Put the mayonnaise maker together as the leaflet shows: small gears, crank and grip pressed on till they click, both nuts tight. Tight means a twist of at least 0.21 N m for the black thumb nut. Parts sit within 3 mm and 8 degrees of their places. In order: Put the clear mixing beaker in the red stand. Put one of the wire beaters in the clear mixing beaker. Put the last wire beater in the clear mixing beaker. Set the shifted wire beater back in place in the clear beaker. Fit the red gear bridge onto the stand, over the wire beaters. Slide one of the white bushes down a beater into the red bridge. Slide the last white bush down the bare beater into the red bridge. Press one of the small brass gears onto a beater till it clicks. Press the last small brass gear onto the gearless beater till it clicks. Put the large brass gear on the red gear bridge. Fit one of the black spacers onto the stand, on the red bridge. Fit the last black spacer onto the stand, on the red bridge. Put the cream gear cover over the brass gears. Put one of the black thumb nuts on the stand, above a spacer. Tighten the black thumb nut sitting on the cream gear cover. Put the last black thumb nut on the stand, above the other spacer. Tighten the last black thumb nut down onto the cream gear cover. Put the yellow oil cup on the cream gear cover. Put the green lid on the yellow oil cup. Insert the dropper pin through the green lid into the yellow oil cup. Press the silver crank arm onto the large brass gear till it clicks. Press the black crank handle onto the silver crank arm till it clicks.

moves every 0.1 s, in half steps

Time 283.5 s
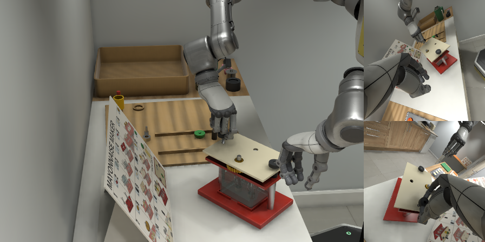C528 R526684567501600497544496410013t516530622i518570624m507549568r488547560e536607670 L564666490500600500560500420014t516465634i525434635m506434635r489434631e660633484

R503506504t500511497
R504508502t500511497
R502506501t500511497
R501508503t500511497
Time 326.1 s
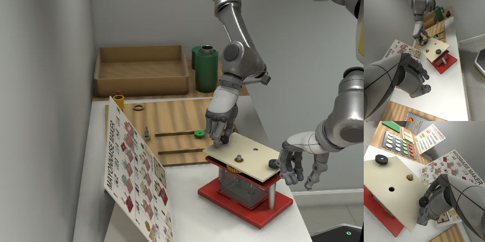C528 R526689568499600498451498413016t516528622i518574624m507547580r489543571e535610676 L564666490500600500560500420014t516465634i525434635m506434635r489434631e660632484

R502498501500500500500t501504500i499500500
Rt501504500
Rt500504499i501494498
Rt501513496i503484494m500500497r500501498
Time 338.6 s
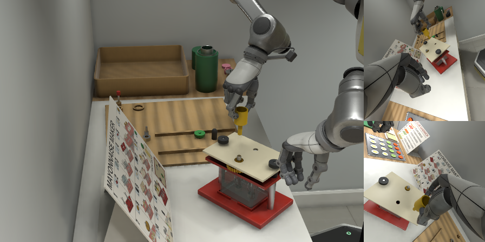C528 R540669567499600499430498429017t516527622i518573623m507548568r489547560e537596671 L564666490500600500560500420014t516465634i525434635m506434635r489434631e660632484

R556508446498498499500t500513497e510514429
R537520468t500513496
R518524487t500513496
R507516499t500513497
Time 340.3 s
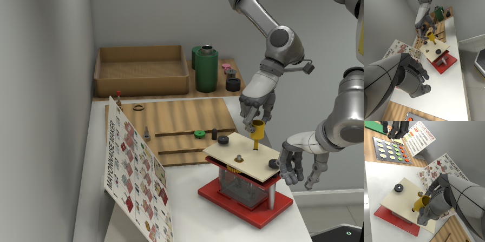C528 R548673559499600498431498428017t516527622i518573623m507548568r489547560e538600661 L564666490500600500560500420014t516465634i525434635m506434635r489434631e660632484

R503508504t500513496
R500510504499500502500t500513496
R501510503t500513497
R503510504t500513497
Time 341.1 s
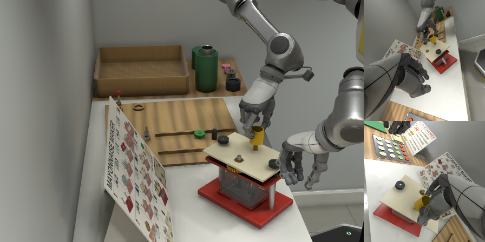C528 R548678559498600498431497428017t516527622i518573623m507548568r489547560e538604661 L564666490500600500560500420014t516465634i525434635m506434635r489434631e660632484

R501510503t500513496
R501510503t500513496
R501510503t500513497
R500510504t500513497
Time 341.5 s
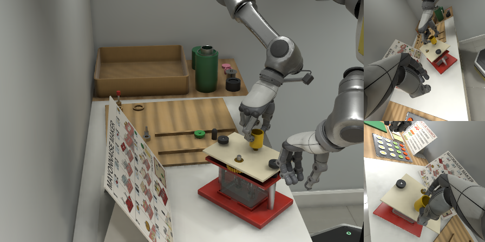C528 R548680559498600498431497428017t516527622i517573623m507548568r489547560e537606661 L564666490500600500560500420014t516465634i525434635m506434635r489434631e660632484

R502510505t500513497
R503508504t500513497
R501508503t500513497
R501510503t500513497
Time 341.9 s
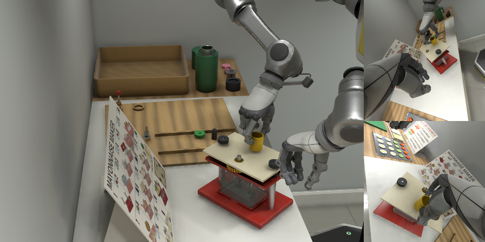C528 R548683559498600498431497428017t516527622i518573623m507548568r489547560e537608661 L564666490500600500560500420014t516465634i525434635m506434635r489434631e660632484

R501508503t500513497e500500496
Rt500513496e500494496
Rt500513497
Rt500513497
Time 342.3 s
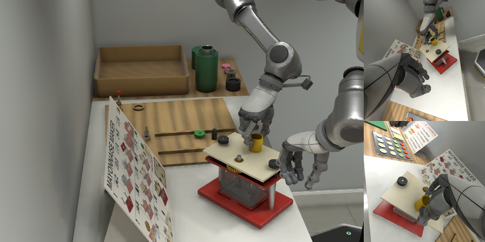C528 R548684559498600498431497428017t516528622i517573623m507548568r489547560e537608660 L564666490500600500560500420014t516465634i525434635m506434635r489434631e660632484

Rt500513497
Rt500507499i501492498
Rt500501500i500499500
Rt500499500i500501500
hold
Rt500499500
Rt500499500i500501500
Rt499496500i499504500
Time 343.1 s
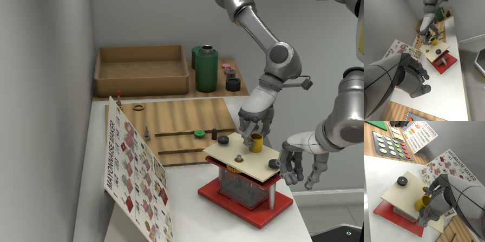C528 R548684559498600498431497428021t515525622i517576624m507548568r489547560e537608660 L564666490500600500560500420014t516465634i525434635m506434635r489434631e660632484

Rt499494500i499507500m500499505r500498505
Rt499496500i499505500m500499506r500497507
Ri500502500m500500506r500497507
R501488503m500500507r500499506
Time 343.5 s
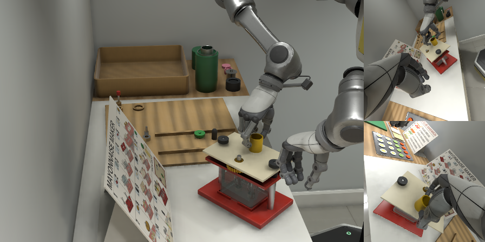C528 R548684559498600498431497428028t515520622i516581624m507548574r489544568e537608660 L564666490500600500560500420014t516465634i525434635m506434635r489434631e660632484

R503466504m500500506
R495456518500504500500
R479466548500512500500m500500502r500500501
R466490577500518500500e489488560
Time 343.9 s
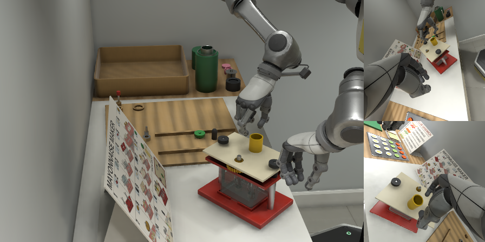C528 R545677565497600498427496432028t515520622i517581624m507547580r489544571e537603665 L564666490500600500560500420014t516465634i525434635m506434635r489434631e660632484

R458516593501522498500e490502567
R456534597501522498500e492520571
R457544595502522501500e494532571
R458544593502524501500e497532571
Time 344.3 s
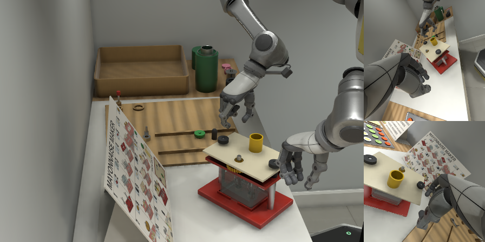C528 R535685585497600498417497445028t515520622i517581624m507547580r489544571e535606681 L564666490500600500560500420014t516465634i525434635m506434635r489434631e660632484

R459542591500524500500e501526568
R460544594500524500500e502526569
R459546596503522499500e504524565
R457546595503522499500e509526565 Le492504503
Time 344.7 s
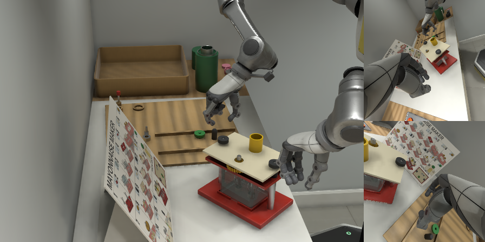C528 R526694605498600499409498460028t515520622i517581624m507547580r489544571e536612696 L564666490500600500560500420014t516465634i525434635m506434635r489434631e660632484

R457544595500524500500e510524562
R458544593500524500500e514522559
R459548591500524500500e516522560
R461550588500522500500e516524551
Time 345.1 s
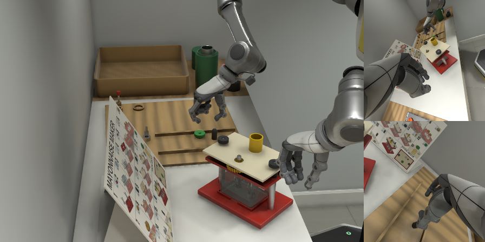C528 R517705624498600499403498476028t515520622i517581624m507547580r489544571e539616710 L564666490500600500560500420014t516465634i525434635m506434635r489434631e660631484

R467554580502518501500e515530544
R473546560501514503500e511526526
R486544536499510502500e506526510
R494528515
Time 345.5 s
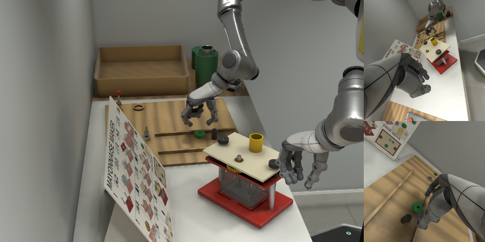C528 R512715634498600500401498485028t515520622i517581624m507547580r489544571e541621717 L564665491500600500560500420014t516465634i525434635m506434635r489434631e660632484

R500514504
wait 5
R502498501
hold
hold
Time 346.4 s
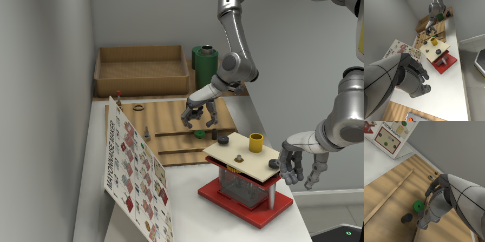C528 R512716634497600500401497485028t515520622i517581624m507547580r489544571e541623717 L564666490500600500560500420014t516465634i525434635m506434635r489434631e660632484

R504514500
R505532498501500498500t500503500i500496499m500500499
R504538500t500501501i500498500m500499500
R502530501t500503500i500497499
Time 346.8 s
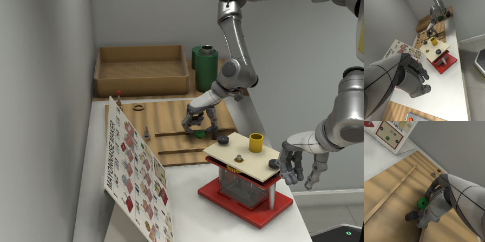C528 R513721634498600500401499485025t515522622i517579623m507547580r489544571e541627716 L564666490500600500560500420014t516465634i525434635m506434635r489434631e660632484

R502516501t500501500i500501500m500500501
hold
Rt500499500
hold
Rt500501500i500499500
Rt501505500i501495500
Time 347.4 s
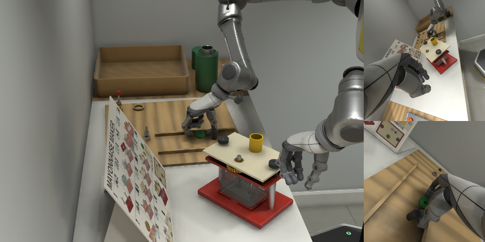C528 R513723634498600500401498485024t515522622i517579623m507547581r489544571e542628715 L564666490500600500560500420014t516465634i525434635m506434635r489434631e660632484

hold
Rt501505500i501496500
Rt500501500i499500500
Rt500505499i500495499m500500498r500500499
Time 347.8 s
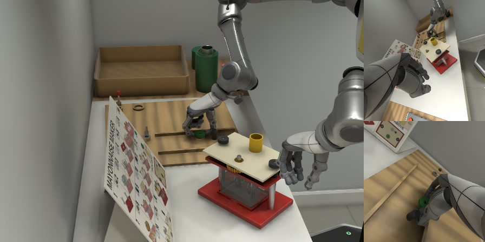C528 R513723634498600500401498485019t516526622i517576623m507547581r489544571e542628715 L564666490500600500560500420014t516465634i525434635m506434635r489434631e660632484

Rt500510497i501490496m500500496r500500497
Rt501513496i502486495
Rt501512497m500500497r500500497
Rt501513497i502487496m500500497r500500497
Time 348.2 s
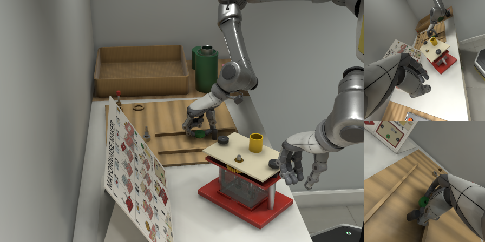C528 R513723634498600500401498485016t516528621i518574623m507547576r489544568e542628715 L564666490500600500560500420014t516465634i525434635m506434635r489434631e660632484

Rt501513497m500500497r500500497
Rt501513497m500500497r500500497
Rt501513497m500500497r500501497
R501494503t500513497m500500497r500501497
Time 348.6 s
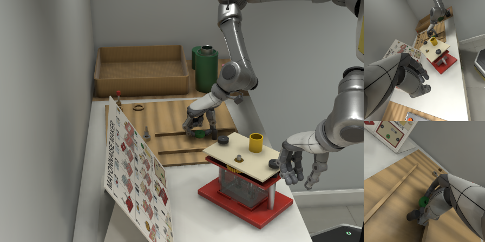C528 R513723634498600500401498485016t516528622i517574623m507547573r489544564e542628715 L564666490500600500560500420014t516465634i525434635m506434635r489434631e660632484

R502476501t500513497m500500497r500501497
R505454494t500513497m500500497r500501498e495472497
R518436471500492500500t500513497m500501498e489460483
R529428445500486500500t500513497m500501498r500502499e484458469
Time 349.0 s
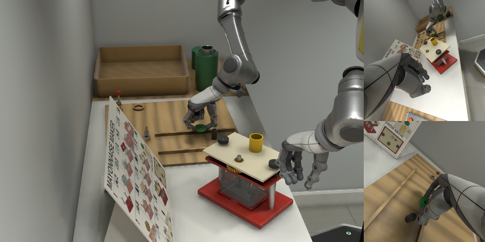C528 R514715631498600500401498483016t516528622i517574623m507547569r489545561e541623715 L564665491500600500560500420014t516465634i525434635m506434635r489434631e660632484

R537432425500480500500t500513497m500501499e482468452
R539438417500478500500t500513497e482474443
R542442411500478500500t500513497e482476434
R544444412500478500500t500513497e483474428
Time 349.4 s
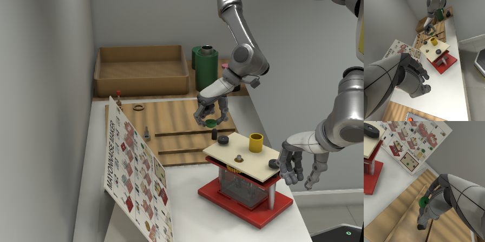C528 R522702614498600500405498469017t516528622i517574623m507548568r489547560e537617705 L564666490500600500560500420014t516465634i525434635m506434635r489434631e660632484

R544446412500478500500t500513496e486472427
R544444412500476500500t500513496e490472429 Le490500502
R544444412500476500500t500513496e491470430
R543446414500478500500t500513497e495468427
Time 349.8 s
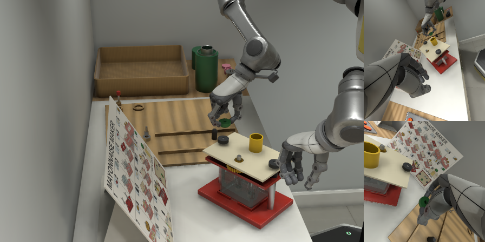C528 R531691595498600500412498453017t516528622i517574623m507548568r489547560e535610690 L564666490500600500560500420014t516465634i525434635m506434635r489434631e660632484

R543446414498478499500t500513497e501466426
R544446412498478499500t500513497
R543448414500476500500t500513497
R541448413500476500500t500513497
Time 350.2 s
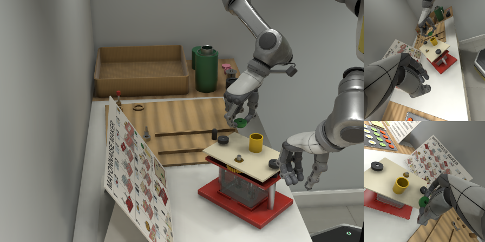C528 R540680576498600500421498439017t516528622i517574623m507548568r489547560e535603674 L564666490500600500560500420014t516465634i525434635m506434635r489434631e660631484

R541460418498478499500t500513497e513480428
R538472427498482499500t500513496e514484435
R525496452498488499500t500513496
R515516476497492501500t500513496
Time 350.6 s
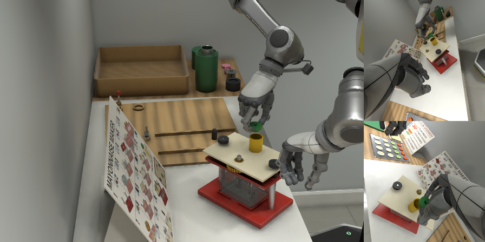C528 R547674560499600500429499429017t516528622i517574623m507548568r489547560e538600661 L564666490500600500560500420014t516465634i525434635m506434635r489434631e660632484

R505516494t500513497
Rt500513497
Rt500513497
Rt500513497
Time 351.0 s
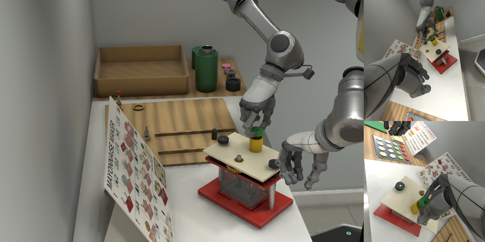C528 R548677559498600498431498428017t516528622i517574623m507548568r489547560e538602660 L564666491500600500560500420014t516465634i525434635m506434635r489434631e660632484

Rt500513497
Rt500513496
R500498504t500513496
R499498506t500513496
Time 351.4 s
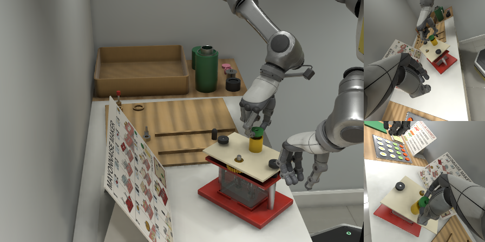C528 R548677559498600498431498428017t516528622i517574623m507548568r489547560e538602660 L564666490500600500560500420014t516465634i525434635m506434635r489434631e660632484

Rt500513497
Rt500513497
Rt500513497
Rt500513497
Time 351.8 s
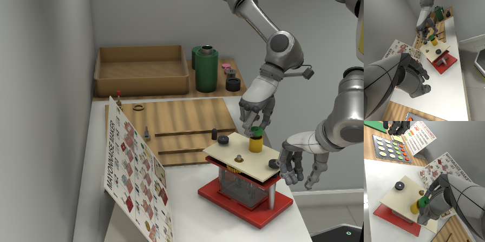C528 R548677559498600498431498428017t516528622i517574623m507548568r489547560e538602661 L564666490500600500560500420014t516465634i525434635m506434635r489434631e660632484

R504502502502500501500t499513496
R504506502505500503500t499513496
R504508502t499513496
R504508502501500503500t499513497
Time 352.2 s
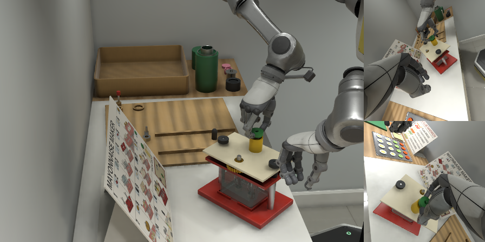C528 R548678559497600501431499428017t516528622i517574623m507548568r489547560e538602659 L564666490500600500560500420014t516465634i525434635m506434635r489434631e660632484

R503508504t499513497
R503508504t499513497
R501506503t499513496
R501502503t499513496
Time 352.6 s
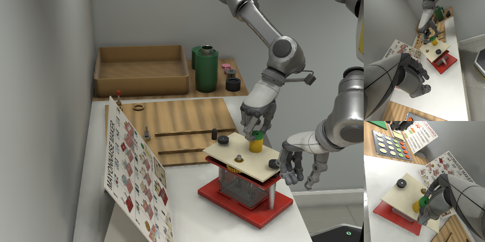C528 R548680559496600501431498428017t516528622i517574623m507548568r489547560e538604659 L564666490500600500560500420014t516465634i525434635m506434635r489434631e660632484

Rt499513497
Rt499513497
Rt499513497
R501500503t500506498i501493498
Rt500500499i500499500
Rt500499500i500501500
hold
Rt500500501i500501500
Rt500499500i500501500
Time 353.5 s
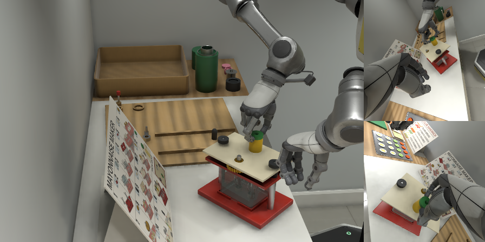C528 R548680559496600501431498428020t516526622i517576623m507548568r489547560e538604659 L564666490500600500560500420014t516465634i525434635m506434635r489434631e660632484

Rt499495500i499505500m500500501
Rt499493500i499506500m500499506r500498505
Rt499496500i499504500
Ri500501500m500500507r500499506
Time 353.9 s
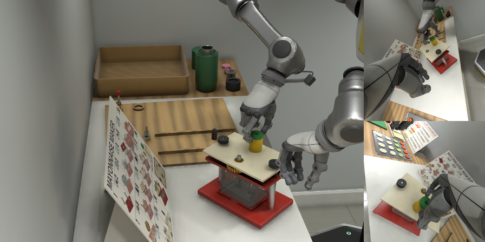C528 R548680559496600501431498428028t515520622i516581623m507547573r489545565e538604659 L564666490500600500560500420014t516465634i525434635m506434635r489434631e660632484

R501486503m500500506r500499506
R500464504m500500505r500499505
R486454522500502500500m500500503r500499504e498464521
R461462552500504500500m500500502r500499502e492464554
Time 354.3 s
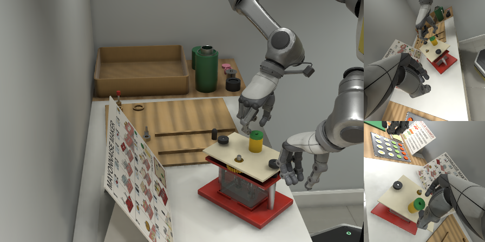C528 R547675560496600501430498428027t515521622i517581623m507547579r489544570e538600661 L564666490500600500560500420014t516465634i525434635m506434635r489434631e660632484

R440478575500506500500
R429498587501506498500
R427510588501506498500
R428514586500506500500e496504586
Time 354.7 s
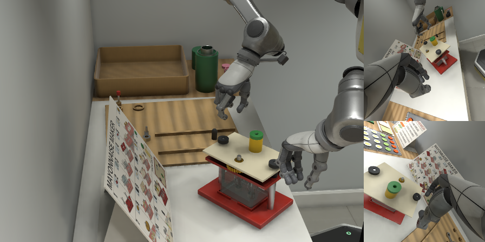C528 R533673577497600501427498431027t515521622i517581623m507547580r489543571e536598679 L564665491500600500560500420014t516465634i525434635m506434635r489434631e660632484

R429516585500506500500e500504581
R430514583500506500500e503508581
R429516587500506500500e507510578
R429516587498506499500e510504571
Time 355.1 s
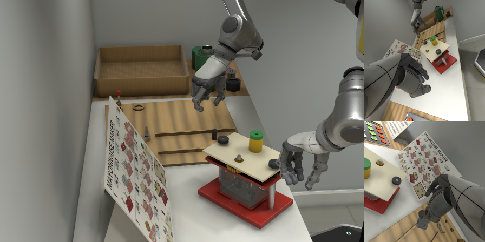C528 R516677597497600501424498435027t515521622i517581623m507547580r489543571e536599697 L564666490500600500560500420014t516465634i525434635m506434635r489434631e660632484

R429518587498506499500
R428514586500506500500
R428516586500508500500
R428516586500508500500e514504550
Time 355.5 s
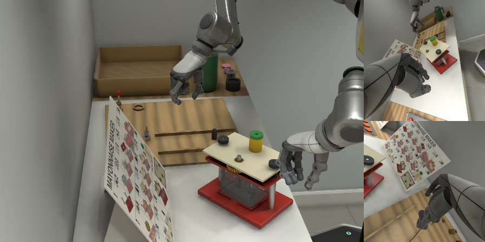C528 R500681614498600500421498439027t515521622i517581623m507547580r489543571e540600711 L564666490500600500560500420014t516465634i525434635m506434635r489434631e660632484

R430516585500506500500e514496541
R430514585500506500500
R430514585500506500500
R429514585499506502500
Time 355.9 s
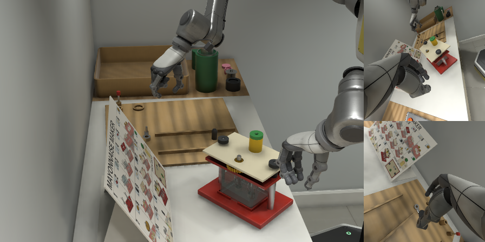C528 R485685632498600500419499442027t515521622i517581623m507547580r489543571e543599721 L564666490500600500560500420014t516465634i525434635m506434635r489434631e660632484

R429516585499506502500
R428516586500508500500e505502512
R430514585500508500500e500496500
R430514585499506502500
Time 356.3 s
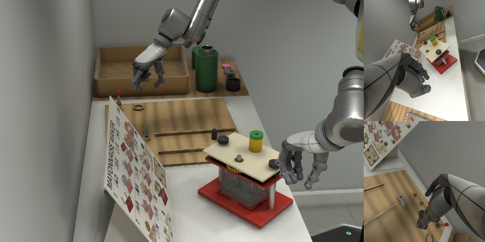C528 R469688650499600500416499446027t515521622i517581623m507547580r489543571e545599725 L564665491500600500560500420014t516465634i525434635m506434635r489434631e660632484

R429514585499506502500
R430514585500506500500
R430514583500506500500
R430516583500508500500
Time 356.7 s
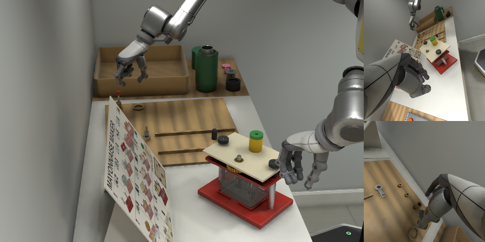C528 R454692668499600499414499449027t515521622i517581623m507547580r489543571e544600723 L564665491500600500560500420014t516465634i525434635m506434635r489434631e660632484

R434522578
R440528572502506501500
R456534554
R476534533
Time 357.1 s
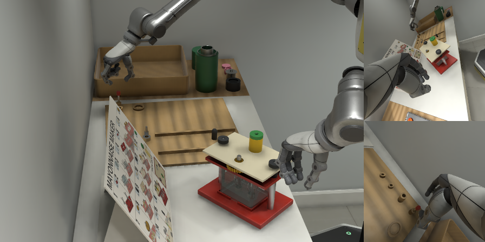C528 R442699681499600499412499452027t515521622i517581623m507547580r489543571e541610718 L563666491500600500560500420014t516465634i525434635m506434635r489434631e660632484

R493526514502502501500
hold
R504500500
hold
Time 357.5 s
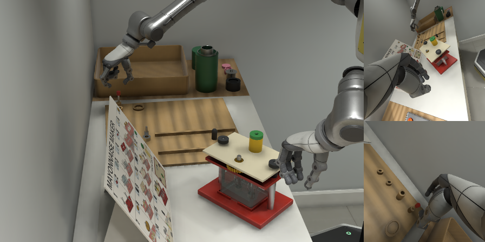C528 R441701682499600500412499453027t515521622i517581623m507547580r489543571e541613717 L564665491500600500560500420014t516465634i525434635m506434635r489434631e660632484

hold
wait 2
R505496498
hold
R505496498
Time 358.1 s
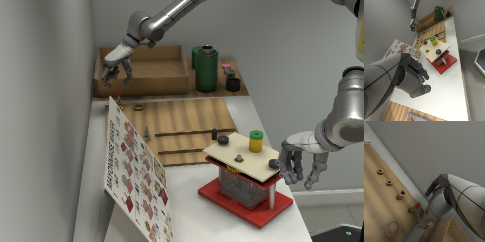C528 R441701682499600500412499453027t515521622i517581623m507547580r489543571e541613717 L564666491500600500560500420014t516465634i525434635m506434635r489434631e660632484

hold
hold
R504504500t500501500i500499500
R504510500499500502500t501504500i501495500
R505514498
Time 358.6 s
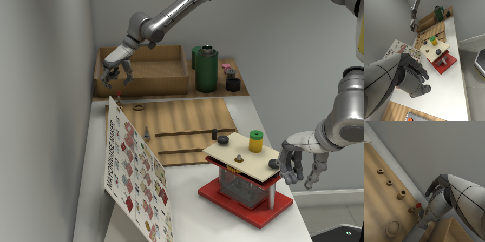C528 R441702682499600500412499453025t515522622i517579623m507547580r489543571e541614717 L564666491500600500560500420014t516465634i525434635m506434635r489434631e660632484

R505516498t501504500i501495500e495514484
R505516498t501504500i500496500
R503514499t501504500
R504514500t500501500
